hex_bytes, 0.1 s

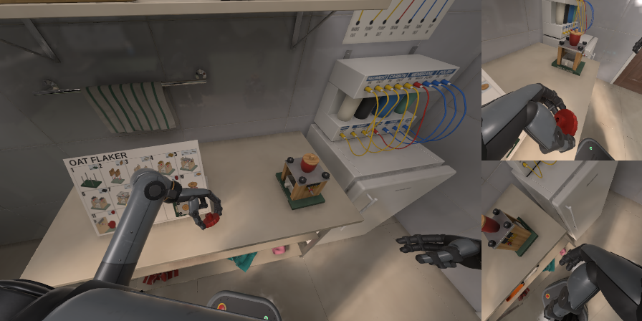R 423 449 117, -87 50 2, 44 74 50, 80, tips 17 -1 124, 28 95 125, 6 95 125, -13 40 66. L -98 521 235, 40 76 -52, -58 -23 -78, 49, tips 16 -12 124, 26 -77 125, 6 -78 124, -13 -42 57. Base. Camera 648, 0 73 68, 100 0 0

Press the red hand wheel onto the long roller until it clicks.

87C8098FA8AE8838362BD8008008008008008008008008008008008008EE7468297F289A79CA47800800800800800800800800800800800800800800800
